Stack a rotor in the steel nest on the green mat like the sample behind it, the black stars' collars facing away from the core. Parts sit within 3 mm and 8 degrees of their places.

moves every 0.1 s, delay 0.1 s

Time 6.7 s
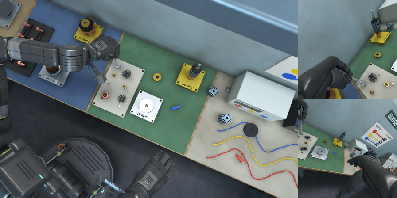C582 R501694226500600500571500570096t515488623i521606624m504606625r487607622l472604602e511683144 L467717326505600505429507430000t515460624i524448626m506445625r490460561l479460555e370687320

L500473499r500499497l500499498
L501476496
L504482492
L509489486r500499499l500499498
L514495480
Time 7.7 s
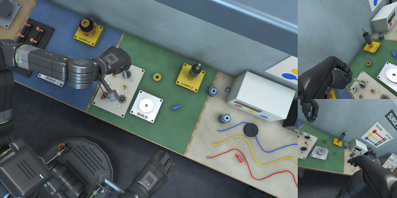C582 R501694226500600500571500570096t515488623i521606624m504606625r487607622l472604602e511683144 L480706308505600505429507430000t515460624i524448625m506445625r490458557l478458551e384679313

L529501457e535492478
L526501461e534493477
L523500466500500499500e529497480
L519500472e524498482
L515500477e519498484
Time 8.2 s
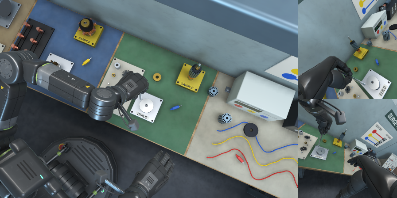C582 R501694225500600500571500570096t515488623i521606624m504606625r487607622l472604602e511683144 L494707288505600505429507430000t515460624i524448625m506445625r490458557l478458551e401675302

L510499484
L506499490
L502499495
L500503497
L499505499
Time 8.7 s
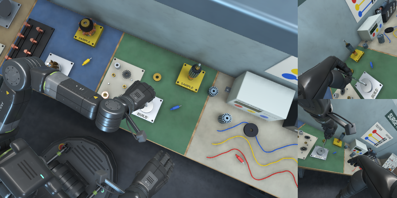C582 R501694226500600500571500570096t515488623i521606624m504606625r487607622l472604602e511683144 L498708282505600505429507430000t515460624i524448625m506445625r490458557l478458551e407674297

L499506500
L498505501
L498502500
hold
hold
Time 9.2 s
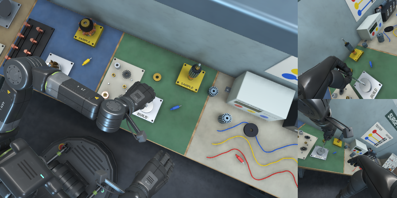C582 R501694226500600500571500570096t515488623i521606624m504606625r487607622l472604602e511683144 L498711282505600505429507430000t515460624i524448625m506445625r490458557l478458551e407675298

L499499500
L499500501
L499501502
L498500503
L498500503
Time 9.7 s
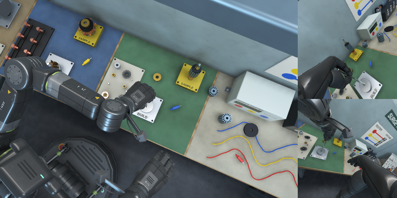C582 R501694226500600500571500570096t515488623i521606624m504606625r487607622l472604602e511683144 L498711282505600505429507430000t515460624i524448625m506445625r490458557l478458551e407676298

L499500502
L499501501
L499501501
hold
L498500500
